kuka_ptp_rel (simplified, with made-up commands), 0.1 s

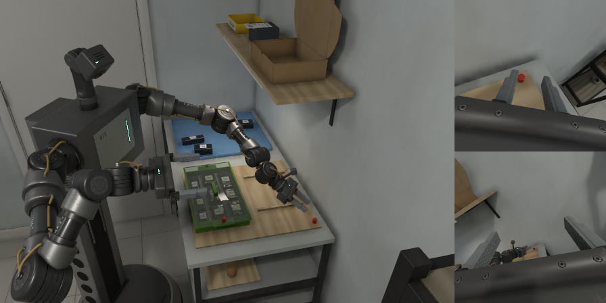R joints 72 55 -33 141 -60 -35 -42, 537 -199 1331, 84 53 -7, 50 -82 -27, 110. L joints 71 28 -97 65 -11 -30 -80, 808 242 920, 84 -8 -54, -9 -100 0, 40. Torso joints 794. Base. Camera 860 -924 1919, -26 79 -55, 95 31 0

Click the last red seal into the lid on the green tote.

R: PTP_REL {A1 0.13, A2 -0.04, A3 -0.07, A4 0.07, A5 -0.12, A6 -0.05, A7 0.16}
L: PTP_REL {A1 -0.78, A2 -1.86, A3 -0.11, A4 -4.01, A5 1.04, A6 1.08, A7 -0.12}
